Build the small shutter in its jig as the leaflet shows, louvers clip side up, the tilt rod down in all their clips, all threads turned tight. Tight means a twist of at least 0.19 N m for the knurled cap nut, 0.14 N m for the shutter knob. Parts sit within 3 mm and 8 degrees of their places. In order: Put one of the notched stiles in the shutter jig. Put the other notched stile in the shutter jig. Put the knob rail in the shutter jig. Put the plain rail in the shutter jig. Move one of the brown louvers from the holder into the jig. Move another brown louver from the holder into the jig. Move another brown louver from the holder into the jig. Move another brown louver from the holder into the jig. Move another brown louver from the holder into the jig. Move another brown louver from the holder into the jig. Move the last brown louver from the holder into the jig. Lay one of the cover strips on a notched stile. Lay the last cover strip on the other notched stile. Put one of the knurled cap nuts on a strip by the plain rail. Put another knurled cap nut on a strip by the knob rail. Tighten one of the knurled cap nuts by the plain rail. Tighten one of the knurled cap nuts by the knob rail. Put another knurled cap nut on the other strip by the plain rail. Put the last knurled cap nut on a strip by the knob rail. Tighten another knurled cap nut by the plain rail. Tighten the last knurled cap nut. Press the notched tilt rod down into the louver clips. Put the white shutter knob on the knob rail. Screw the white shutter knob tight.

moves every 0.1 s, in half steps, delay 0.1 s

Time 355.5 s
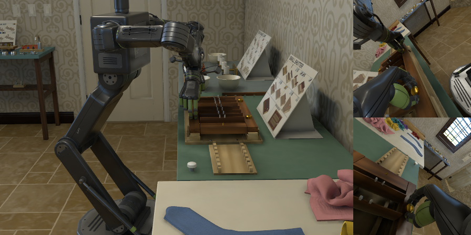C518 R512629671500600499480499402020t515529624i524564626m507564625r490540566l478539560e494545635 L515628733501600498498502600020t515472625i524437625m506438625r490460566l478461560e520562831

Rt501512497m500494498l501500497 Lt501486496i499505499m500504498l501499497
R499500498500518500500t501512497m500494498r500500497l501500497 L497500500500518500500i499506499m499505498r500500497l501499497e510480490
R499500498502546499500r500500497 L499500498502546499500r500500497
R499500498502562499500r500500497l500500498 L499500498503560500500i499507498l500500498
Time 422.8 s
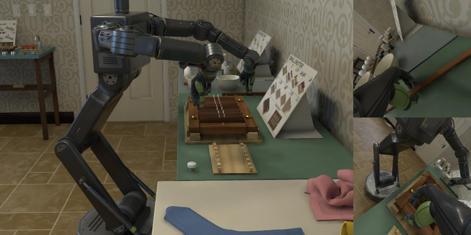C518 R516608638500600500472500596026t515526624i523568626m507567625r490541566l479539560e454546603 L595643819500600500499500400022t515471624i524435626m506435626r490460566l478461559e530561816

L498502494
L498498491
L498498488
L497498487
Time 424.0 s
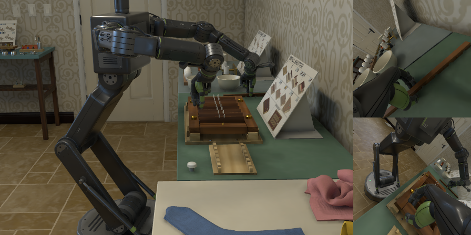C518 R516608638500600500472500596026t515526624i523568626m507567625r490541566l479539560e454546603 L595644812500600500499500400022t515471624i524435626m506435626r490460566l478461559e531561813

L498494507
L497496512
L498498510
hold
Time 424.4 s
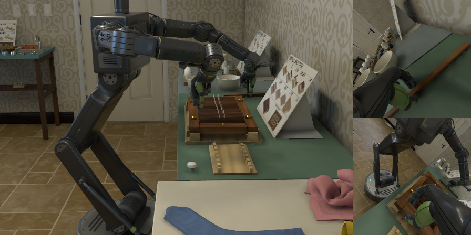C518 R516608638500600500472500596026t515526624i523568626m507567625r490541566l479539560e454546603 L595643813500600500499500400022t515471624i524435626m506435626r490460566l478461559e531561814

hold
hold
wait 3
L498488501
L498476501499498498500
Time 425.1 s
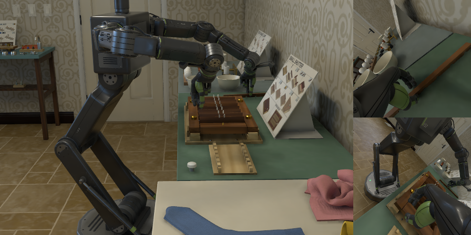C518 R516608638500600500472500596026t515526624i523568626m507567625r490541566l479539560e454546603 L595643813500600500499500400022t515471624i524435626m506435626r490460566l478461559e530561814

L499466498499488498500
L499466496500482500500e509486482
L498478494500484500500
L499490496500488500500
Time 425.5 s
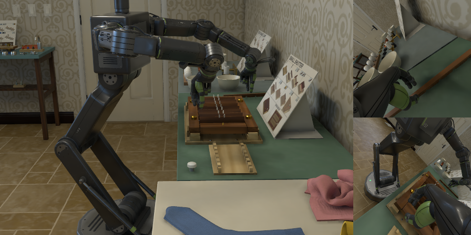C518 R515608638500600500472500596026t515526624i523568626m507567625r490541566l479539560e454546603 L595637813501600499507499400022t515471624i524435626m506435626r490460566l478461559e531558814

L499498498500492500500
hold
hold
hold
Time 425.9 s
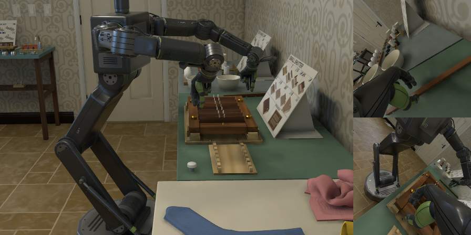C518 R516608638500600500472499596026t515526624i523568626m507567625r490541566l479539560e454546603 L595636812501600499513499401022t515471624i524435626m506435626r490460566l478461559e532558812

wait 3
L497502503501502502500
L497506503
L497514500
L497520500
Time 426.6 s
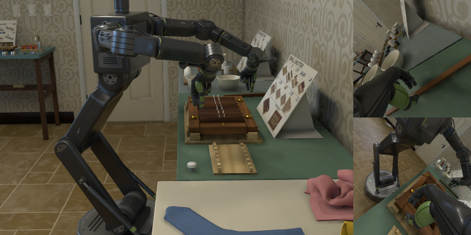C518 R516608638500600500472500596026t515526624i523568626m507567625r490541566l479539560e454546603 L595638813500600500512500401022t515471624i524435626m506435626r490460566l478461559e532560811

L497522500
L498520501
L498514501
L497510500
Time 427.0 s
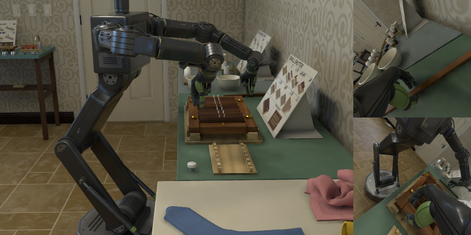C518 R516608638500600500472500596026t515526624i523568626m507567625r490541566l479539560e454546603 L595643813500600500512500401022t515471624i524435626m506435626r490460566l478461559e532563810

L497504500
hold
hold
Lt500495500i500506500m500506500
hold
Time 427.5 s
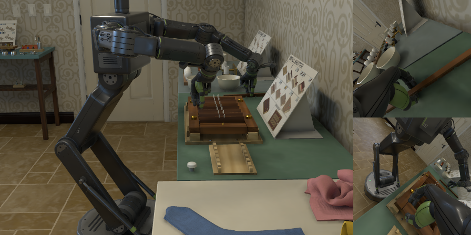C518 R516608638500600500472500596026t515526624i523568626m507567625r490541566l479539560e454546603 L595644812500600500512500401022t515471624i524435626m506435626r490460566l478461559e532563809

Lt500495500i500506499m500506499
Lt500496500i500506499m500506499
Lt501499500i500501500m500501500
Lt501494498i499502499m500502499r500500499l501500499
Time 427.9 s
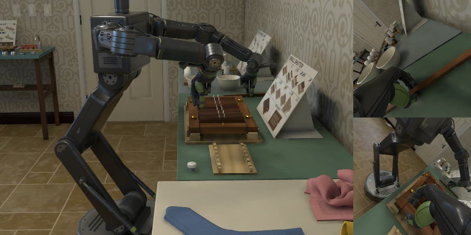C518 R516608638500600500472500596026t515526624i523568626m507567625r490541566l479539560e454546603 L595644813500600500512500401012t515467625i524441625m506441626r490460566l478461559e532563809

Lt501490497i499504499m500503498r500500497l501500497
Lt501488496i499506498m500505497
L498490501r500500497l501500497
L498476501i499507498m500506498r500500497l501500498
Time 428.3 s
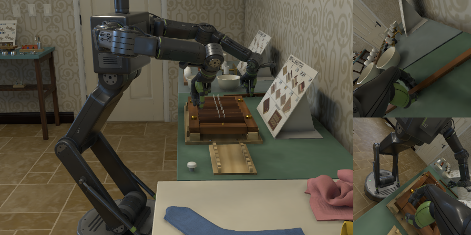C518 R516608638500600500472500596026t515526624i523568626m507567625r490541566l479539560e454546603 L595644812500600500512500401010t515466624i524441626m506441625r490460563l479461557e532563810

L496454501i499506498l500500498
L496432501r500500497l500500498
L498412501e497448518
L498400501r500499497l500499498
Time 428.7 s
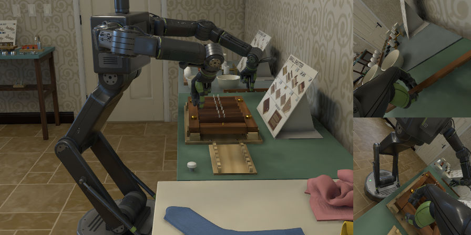C518 R516608638500600500472499596026t515526624i523568626m507567625r490541566l479539560e454546603 L595635812500600500512500401010t515466624i524442625m507441625r490460560l479461554e531558813

L485400491500504500500
L464414478500514500500
L444440465500524500500r500499499l500499499
L425472455500532500500
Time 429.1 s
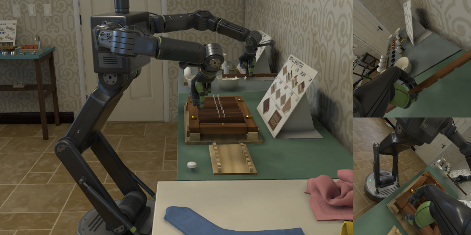C518 R516608638500600500472499596026t515526624i523568626m507567625r490541566l479539560e454546603 L590613809501600500505500400010t515466624i524442625m507441625r490459557l479460552e526545823

L417494448498536501500
L415500445500536503500r499499499l500499499e478490530
L415500445500536503500e483490521
L415500445498536501500e487494516
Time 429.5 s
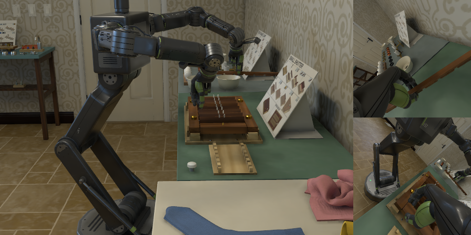C518 R515608638500600500472499596026t515526624i523568626m507567625r490541566l479539560e454546603 L573611798501600500478500403010t515466624i524442625m507441625r490458556l478459551e521542831

L415500445500536500500
L415498445500536500500
L416498447500536503500
L417500444500538503500
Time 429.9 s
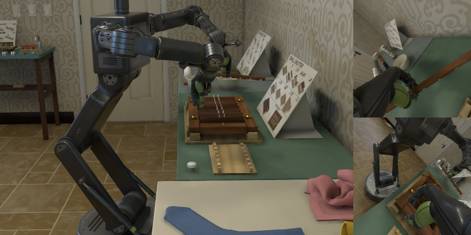C518 R515608638500600500472499596026t515526624i523568626m507567625r490541566l479539560e454546603 L554611785501600500452500412010t515466624i524442625m507441625r490458556l478458551e520542832

L427500438498536501500
L445500431498536501500e529492456
L465500421498536501500e537488437
L484498410501536502500e542492428
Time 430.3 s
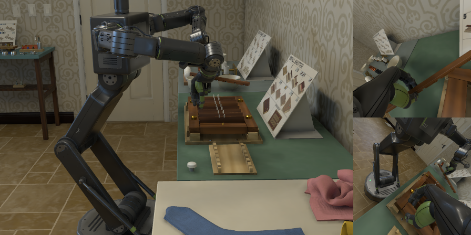C518 R515608638500600500472500596026t515526624i523568626m507567625r490541566l479539560e454546603 L541612773501600499432500427010t515466624i524442625m507441625r490458556l478458551e524542827

L496498403501536502500e540494422
L501500402498536501500e531494421
L499500403498536501500e525496423
L499498403499536498500e521496424
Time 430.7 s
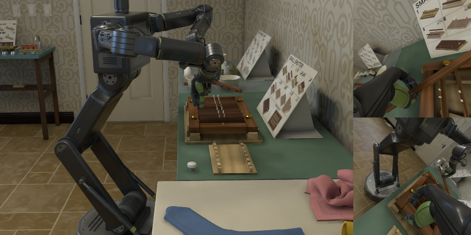C518 R516609638499600500472499596026t515526624i523568626m507567625r490541566l479539560e454546603 L540612749499600500413500451010t515466624i524442625m507441625r490458556l478458551e534540805

L500496405499536498500e516496431
L500498405498538501500e509496431
L502498403497538500500
L502496403497536500500
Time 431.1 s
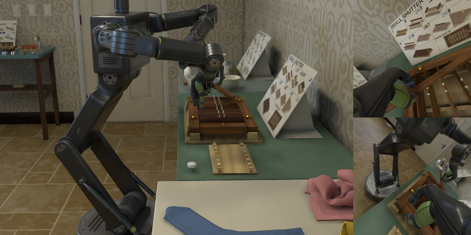C518 R515609638500600500472499596026t515526624i523568626m507567625r490541566l479539560e454546603 L540612727499600500402499478010t515466624i524442625m507441625r490458556l478458551e536539789

L500506413499532498500
L501524430499526498500
L501532456497518500500
L500530484e500516484
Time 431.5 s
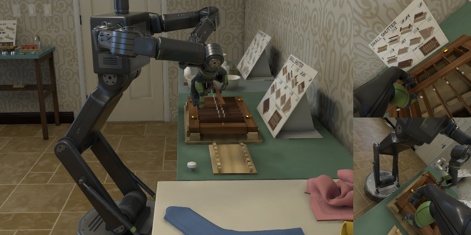C518 R515608637500600501472499596026t515526624i523568626m507567625r490541566l479539560e454546603 L541615709500600500400500500010t515466624i524442625m507441625r490458556l478458551e537543778

L498522501
hold
L498500504500500500500
hold
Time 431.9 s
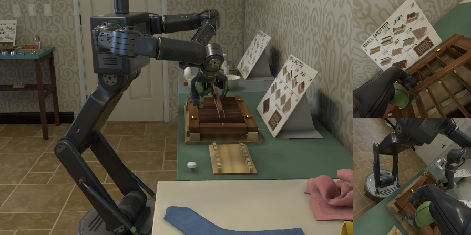C518 R516608638500600500472499596026t515526624i523568626m507567625r490541566l479539560e454546603 L541619708500600500400500502010t515466624i524442625m507441625r490458556l478458551e537544777

hold
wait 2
L501498504
hold
hold
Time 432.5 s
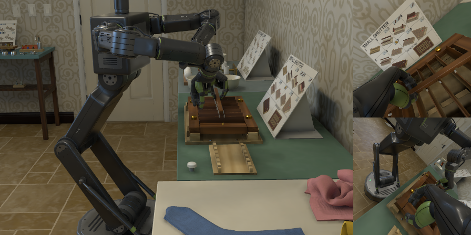C518 R515608638500600500472499596026t515526624i523568626m507567625r490541566l479539560e454546603 L541619708500600500400500502010t515466624i524442625m507441625r490458556l478458551e537544777

hold
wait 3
L498500501497500497500
L498502501497500493500
L500502503497500493500
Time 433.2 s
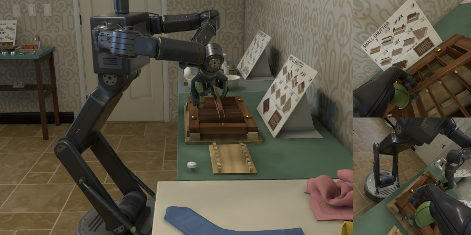C518 R515608638500600500472499596026t515526624i523568626m507567625r490541566l479539560e454546603 L542620708502600499400502502010t515466624i524442625m507441625r490458556l478458551e537545777

L498502501498498494500
L498504501499498496500
L497504503
L498504504
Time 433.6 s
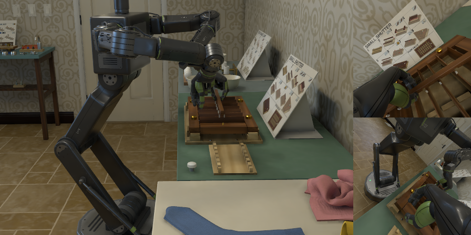C518 R515608638500600500472499596026t515526624i523568626m507567625r490541566l479539560e454546603 L542621708505600498400505501010t515466624i524442625m507441625r490458556l478458551e537546776

L500506503
L500506503
hold
L498500501
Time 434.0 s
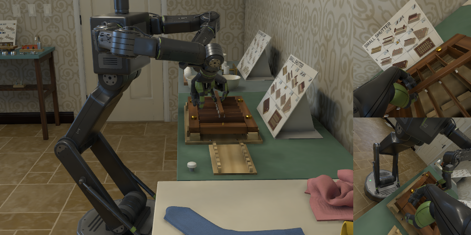C518 R515608638500600500472499596026t515526624i523568626m507567625r490541566l479539560e454546603 L542622708505600498400505501010t515466624i524442625m507441625r490458556l478458551e537547776

hold
hold
hold
L498498504
hold
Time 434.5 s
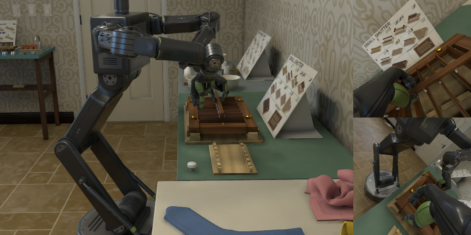C518 R515608638500600500472499596026t515526624i523568626m507567625r490541566l479539560e454546603 L542622708505600498400505501010t515466624i524442625m507441625r490458556l478458551e537547776

hold
hold
L498498504498500501500
L498500504
L498502504
